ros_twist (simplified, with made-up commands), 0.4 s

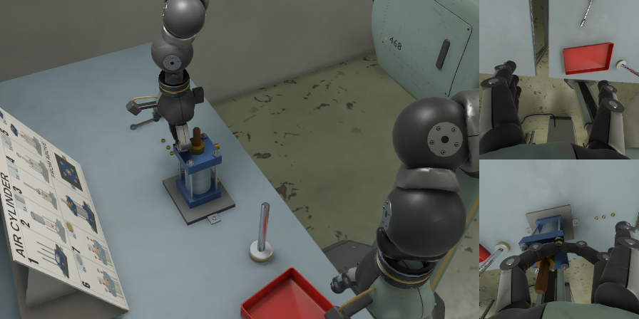R 549 -195 157, 0 0 -100, -11 -99 0, 4, tips 0 -12 129, 23 90 139, 0 10 131, -23 90 139. L 537 401 341, 0 0 -100, 0 -100 0, 126, tips 0 76 145, 23 -74 147, 0 -74 147, -23 -74 147. Base. Camera 866 606 996, -35 -60 -72, -88 47 4

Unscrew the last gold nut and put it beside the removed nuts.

right_twist: {linear: {x: 0.000, y: 0.000, z: -0.001}, angular: {x: 0.00, y: 0.00, z: 0.29}}
right_gripper: {position: 0.000}
right_thumb: {thumb_x: 0.000, thumb_y: 0.000, thumb_z: 0.000}
right_index: {index_x: 0.000, index_y: -0.016, index_z: 0.009}
right_middle: {middle_x: 0.000, middle_y: -0.003, middle_z: -0.002}
right_ring: {ring_x: 0.000, ring_y: -0.016, ring_z: 0.011}
left_twist: {linear: {x: 0.000, y: 0.000, z: 0.000}, angular: {x: 0.00, y: 0.00, z: 0.00}}
left_gripper: {position: 0.126}
left_thumb: {thumb_x: 0.000, thumb_y: 0.000, thumb_z: 0.000}
left_index: {index_x: 0.000, index_y: 0.000, index_z: 0.000}
left_middle: {middle_x: 0.000, middle_y: 0.000, middle_z: 0.000}
left_ring: {ring_x: 0.000, ring_y: 0.000, ring_z: 0.000}
cmd_vel: {linear: {x: 0.000, y: 0.000}, angular: {z: 0.000}}
